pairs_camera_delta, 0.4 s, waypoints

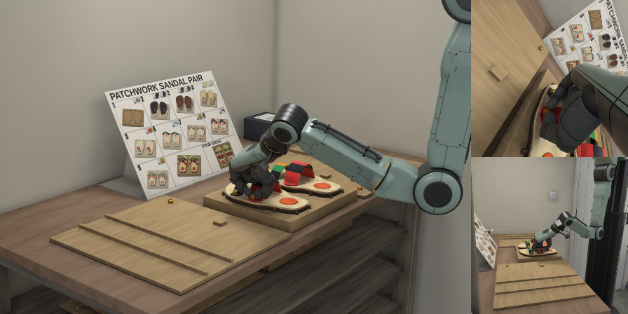R 45 94 1808, 16 81 56, -78 -25 57, 0, tips 22 42 129, 24 67 131, 8 54 76, -13 51 68. Base. Camera 673, 1 -96 -29

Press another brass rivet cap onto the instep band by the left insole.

position x=+0 y=+12 z=+4 rotation rx=+0.0 ry=+0.0 rz=+0.0 grip=+1 thumb thumb_x=+2 thumb_y=+12 thumb_z=-6 index index_x=+2 index_y=-11 index_z=-7 middle middle_x=+0 middle_y=+0 middle_z=+0 ring ring_x=+0 ring_y=-1 ring_z=+1 | base forward=+0 left=+0 turn_left=+0.0
